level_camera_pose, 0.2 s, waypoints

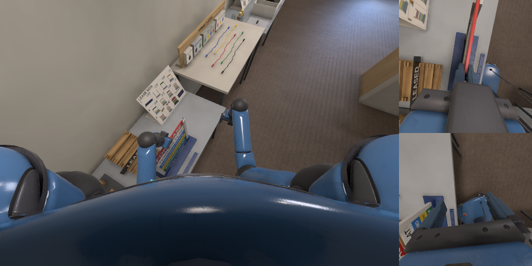R 184 735 416, -2 99 14, 94 7 -32, 94. L -177 721 297, 19 91 38, 88 1 -47, 9. Base. Camera 1039, 0 90 43, 100 0 0
R546684354498599514594507468094 L456680324519591538588501453009 B500500500

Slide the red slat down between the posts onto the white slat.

L456683324519590538588501453000
